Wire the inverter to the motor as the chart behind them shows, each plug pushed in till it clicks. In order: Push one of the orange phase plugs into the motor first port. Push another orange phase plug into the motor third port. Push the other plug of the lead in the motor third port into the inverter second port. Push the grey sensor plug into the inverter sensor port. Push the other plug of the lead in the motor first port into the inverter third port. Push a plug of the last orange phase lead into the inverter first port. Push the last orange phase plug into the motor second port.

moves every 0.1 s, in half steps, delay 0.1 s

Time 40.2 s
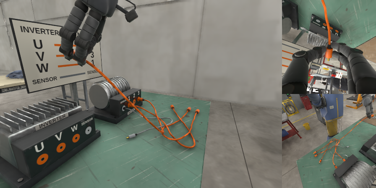C518 R459507341450586514491511401012t500482675i515514677m485519677e587414396

R469614482487518506500e447576517
R475616487487518506500e452580518
R480618491487518506500e456584521
R483618496487520494500e451580512
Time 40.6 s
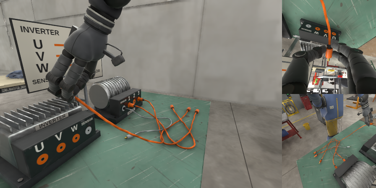C518 R453530338449585512478501403012t500482675i515514677m485519677e574428397

R486618500484520479500e442578499
R484618501481520462500e427574478
R483614503480522449500e412570459
R485606502483518447500e404570445
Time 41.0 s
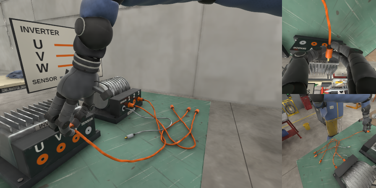C518 R450556338467594507463495407012t500482675i515514677m485519677e562443396

R488598500488512451500e407560436
R491580501492506465500e427530437
R494560502497504481500e451516453
R498534501500502493500e476510477
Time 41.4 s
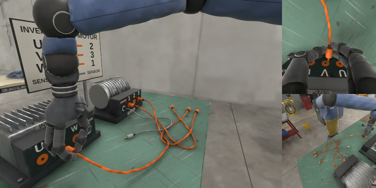C518 R448574339497600500455499411012t500482675i515514677m485519677e544454384

R502514499
hold
hold
hold
hold
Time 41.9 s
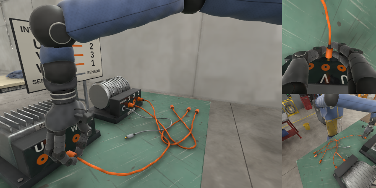C518 R448579339500600500454500411012t500482675i515514677m485519677e541455382

hold
R498498497
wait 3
R500496500
R497496502
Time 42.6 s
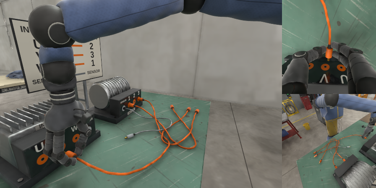C518 R447579339500600500454500411012t500482675i515514677m485519677e541455381

R494496506
R493498507
R493498507
R494498506499500498500
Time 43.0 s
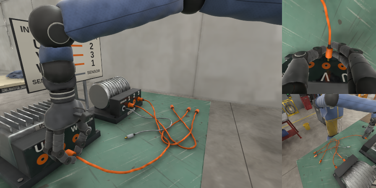C518 R447578340500600500454500411012t500482675i515514677m485519677e541455381

R494496506
R493496507
R493496507
R493498507
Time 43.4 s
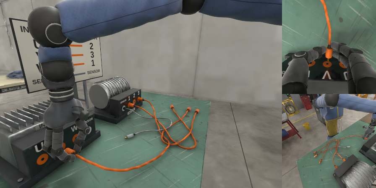C518 R445578342501600500455500411012t500482675i515514677m485519677e540455381

R492498505
R492498503
R492496503
R490496504
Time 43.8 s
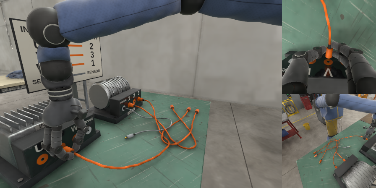C518 R443578344501600500454500411012t500482675i515514677m485519677e540456380

R489498502
R489498502
R489498502
R490498504
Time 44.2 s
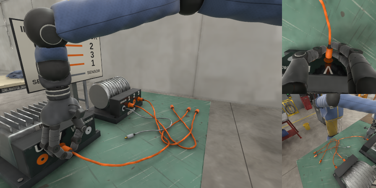C518 R441578345501600500454500411012t500482675i515514677m485519677e539456379

R489498505
R488498503
R488498503
R487498506
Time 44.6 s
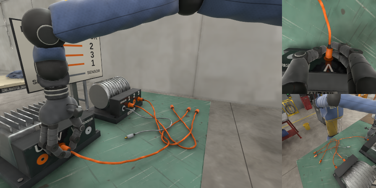C518 R440578346501600499455500411012t500482675i515514677m485519677e538457378

R487498506
R484496505501500502500
R492496503
R497496499
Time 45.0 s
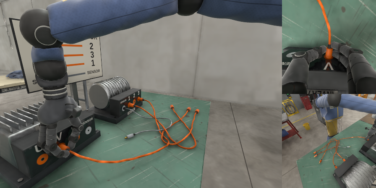C518 R438578347501600500455500411012t500482675i515514678m485519677e537457377

R502496496
R504496495
R504496495
hold
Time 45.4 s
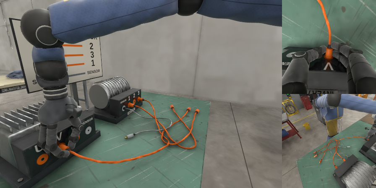C518 R438578347500600500455500411012t500482675i515514678m485519677e537457378

hold
Rt500521491i500485494m500484495
Rt500510498i500496499m500494500
Rt500478509i500525507m500524508
Rt500442506i500562505m500557504
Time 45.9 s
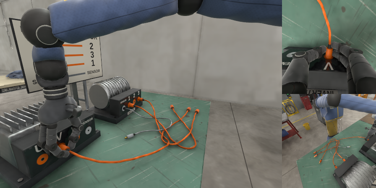C518 R438578347500600500455500411014t500481677i515515679m485521679e538457378

Rt500433500i500566501m500564499
Rt500454495i500542496m500544494
Rt500477493i500524493m500522494
hold
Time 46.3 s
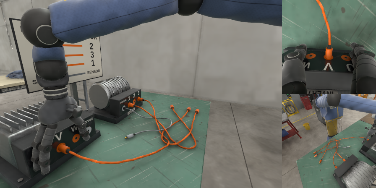C518 R439578346500600500455500411145t500414680i515580682m485585681e538457378

Rt500495497m500504498
R502494496t500504499i500497499m500496499
R505482497t500511499i500489499m500489499
R510468494501500502500t500512500m500489500e511478502
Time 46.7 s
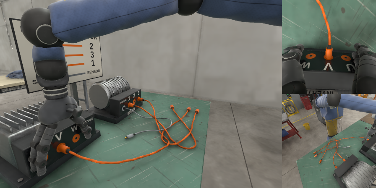C518 R439578346500600500455500411151t500412677i515586679m485586679e538457378

R519454488502500511500t500510499i500490499m500489499
R529446482505500518500t500507500i500489500m500489500
R539446480507500526500t500506500i500488500m500489500
R544454477508498531500t500506500i500488500m500488500
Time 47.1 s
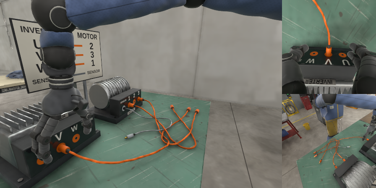C518 R443568344491600503455498411123t500425677i515571678m485571678e544450383

R548460474506498532500t500506500i500488500m500488500
R552468474506500532500t500507500i500488500m500488500e569480553
R558474475507500533500t500508500i500488500m500488500
R560478483508498531500t500509500i500488499m500488499
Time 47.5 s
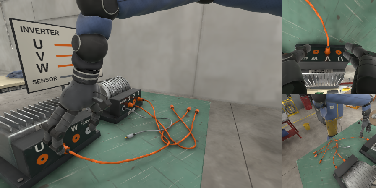C518 R453561339468594508456493411100t500433677i515556678m485556678e559444394

R560486502512492526500t500509500i500488494m500488494
R555492520515484519500t500509500i500488488m500488488
R549498536517480508500t500509500i500487484m500487484e556494536
R541502543517478501500t500510498i500489488m500489488e549492528
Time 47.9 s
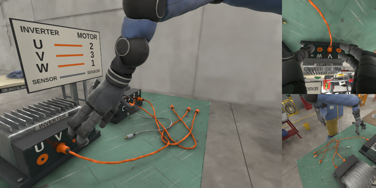C518 R465558341452587513464494407072t500445677i515539669m485539669e571442402

R533506548518478495500t500512491i500491494m500491494
R529510550519478493500t500512486i500498498m500498498
R525510555519478493500t500512485i500497500m500497500
R524510556519478493500t500511490i500498500
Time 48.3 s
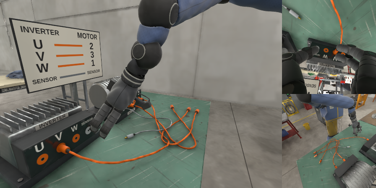C518 R471560351451586516478506403049t500459668i515530660m485530660e580440407

R524510556519478493500t500508496e538500519
R524510553517478489500t500499503i500498499m500497499e537496517
R522512553513478483500t500493504i500499500m500499500e530498514
R519514552508478476500t500499499e517500508
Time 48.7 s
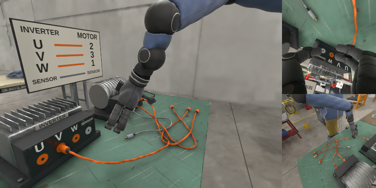C518 R477563364454587519497520402038t500467661i515527660m485527660e588440411

R518518548503478472500t500503497e510502505
R516518544502478470500
R515522543500478469500t500503499
R513526539498478471500t500503500
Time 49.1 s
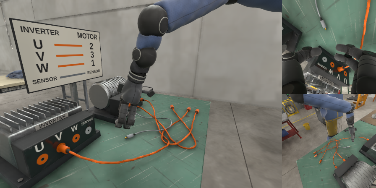C518 R481567374469594515517521404037t500468659i515527660m485527660e591439412

R514530536493480471500t500503500
R513532535492480472500
R510534534492478472500
R509538530491476475500e465516489
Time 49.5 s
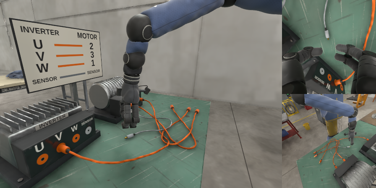C518 R484574383487599506536511407034t500471659i515527660m485527660e588441412

R509542525492476479500
R509538522496480486500
R508530516497488492500
R506520510
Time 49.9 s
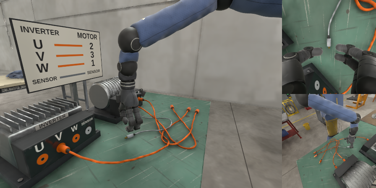C518 R486582388499600500550501413034t500471659i515527660m485527660e581445410

hold
hold
hold
hold
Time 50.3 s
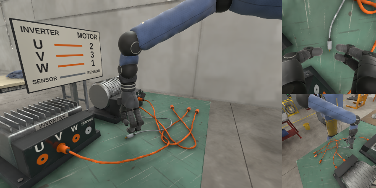C518 R487585389500600500551500414034t500471659i515527660m485527660e581447410

R506512501500496500500t500504500i500495500m500495500
R512524504501492502500
R515534505503488501500t500504500
R512534504503488501500t500500499m500499499
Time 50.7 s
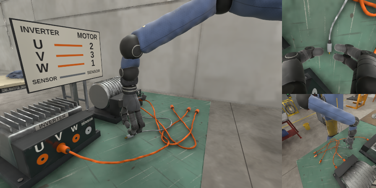C518 R488589390500600500554500416026t500474659i515523660m485523660e582448411

R507538500500492500500t500504497i500496498m500496498
R504536500t500499500i500499500m500499500e490524504
R502526499t500503499i500497499m500496499
R499514498t500500501i500501501m500501501
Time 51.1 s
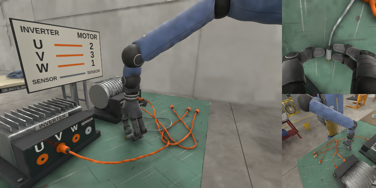C518 R490597391500600500558500419022t500476658i515521659m485521659e581452412

hold
Ri500502501
Ri500502501m500502501
R501500497i500503501m500502501
Rt500504501i500497501m500497501
Rt500505501i500496501m500496501
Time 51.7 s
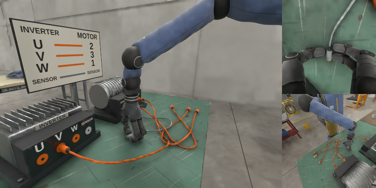C518 R490598391500600500558500419021t500477658i515521659m485521659e580453412

hold
Rt500504500i500495500m500495500
Rt500503500i500495500m500495500
Rt500498500i500495500m500501500
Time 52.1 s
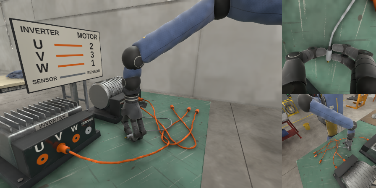C518 R490598391500600500558500419013t500481659i515517660m485517660e580453412

Rt500499500i500501500m500500501
Rt500506497i500496498m500495498
Rt500514493i500490495m500489495
Rt500518489i500486492m500485492
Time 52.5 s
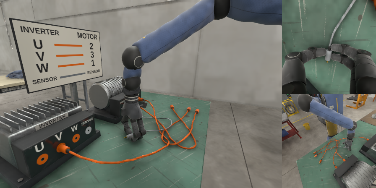C518 R490598391500600500558500419010t500482658i515514659m485516660e580453412

Rt500517489m500485492
Rt500517490i500486493m500485493
hold
hold
R497474495504500502500
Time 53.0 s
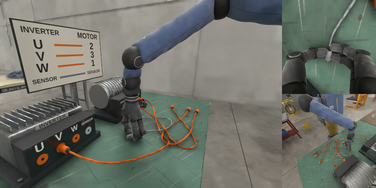C518 R490598391500600500558500419007t500484657i515512659m485515659e580453412

R494446490504504507500
R492418484510520520500
R492408479515538531500t500517489i500486492m500484492e559460515
R488406477513548539500e561464514
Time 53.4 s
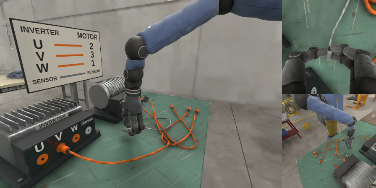C518 R488589389494600504553507416006t500484658i515512659m485515660e585448413

R482414471507552541500e549474509
R467422459499556536500
R451434448489558528500
R437458438480558513500
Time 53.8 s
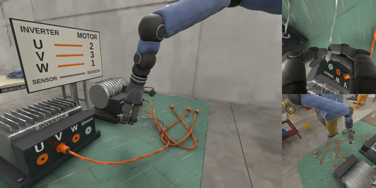C518 R482569383469594518509521403006t500484658i515512659m485514660e594441414

R429484436473558498500e419516469
R426514443469556484500e395530458
R430536457470552474500
R440556476475540468500
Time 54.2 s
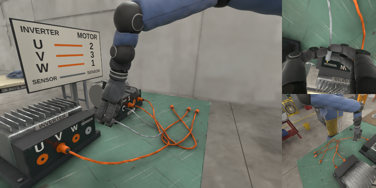C518 R468568371479597510468503405006t500484658i515512659m485514660e579443408

R450562492482524469500
R464558499491512478500
R477544501496504490500
R491522501501500497500
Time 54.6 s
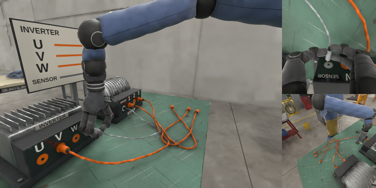C518 R459581370500600500454500411006t500484658i515512659m485514660e559455399

hold
hold
hold
hold
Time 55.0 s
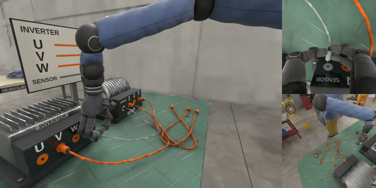C518 R458583370500600501454501411006t500484658i515512659m485514660e556457397

R496498500500498500500
R491498501500494500500e490502492
R489498502500492500500e489498490
R489496502500492500500
R490496504
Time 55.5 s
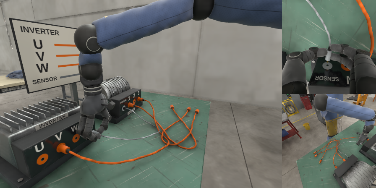C518 R457583370500600501457500410006t500484658i515512659m485514660e555457396

R490498504500496500500
R489498502
R489498502
R491498501
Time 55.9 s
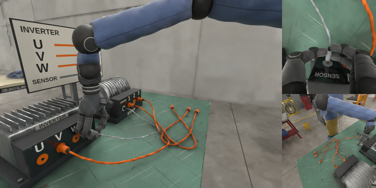C518 R455583372500600500460500408006t500484658i515512659m485514660e554457395

R490496504
R488496503
R486496504
R484496505
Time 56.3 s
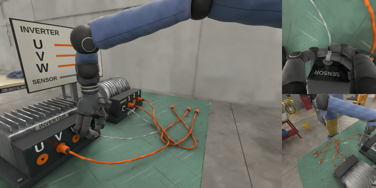C518 R453583372500600500460500408005t500485657i515511659m485515660e553457394

R482496509
R482496509
R499498498
R501498497
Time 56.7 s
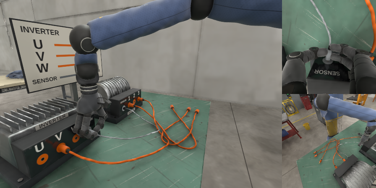C518 R453583373500600500460500408005t500485657i515511659m485514660e552458394

hold
hold
hold
hold
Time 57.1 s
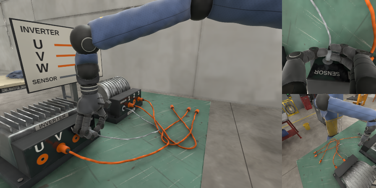C518 R453583373500600500460500408005t500485657i515511659m485514660e553457395

R501498497
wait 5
R501498497
hold
Rt500517490i500486493
Rt500513492i500490494m500487493
Rt500503497i500500498m500497497
R501498497t500494501i500509500m500505499
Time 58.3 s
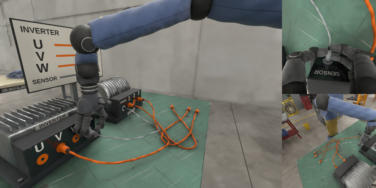C518 R453583373500600500460500408005t500485658i515511659m485514660e553457395

Rt500492502i500510501m500507500
Rt500491502i500510502m500507500
Ri500504501m500504501
Rt500499500
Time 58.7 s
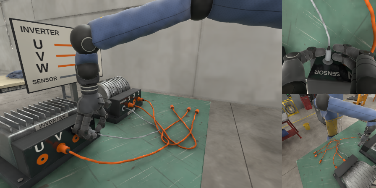C518 R453583373500600500460500408018t500479659i515519659m485520660e553457395

hold
Rm500499500
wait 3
R501498497500502500500
R499500498500504500500
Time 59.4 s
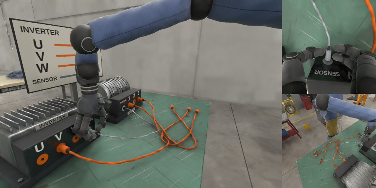C518 R453583372500600500460500408023t500477659i515522660m485521660e553457395

R501504497500506500500
R501506494500508500500
R504504495500508500500
R502502496500506500500
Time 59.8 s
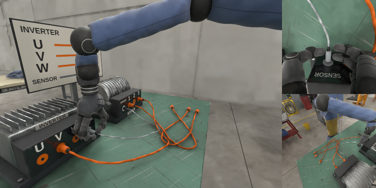C518 R453584372500600500456500410023t500477659i515522660m485521660e553458395

hold
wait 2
Rt500505500i500495500m500495500
hold
Ri500495500m500495500
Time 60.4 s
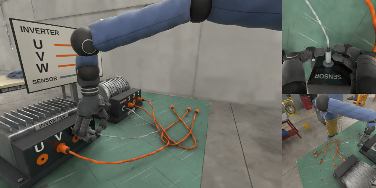C518 R453584372500600500454500411020t500478659i515521660m485520660e553459395

Rt500498500i500495500m500495500
Ri500495500m500495500
Ri500495500m500500499
Ri500495500m500501499
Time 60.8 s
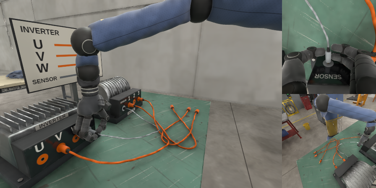C518 R453584372500600500454500411014t500478659i515514660m485515661e553459395

Ri500495500
Rt500502499i500498500
Rt500508497i500497498m500495498
Rt500515493i500492495m500489495
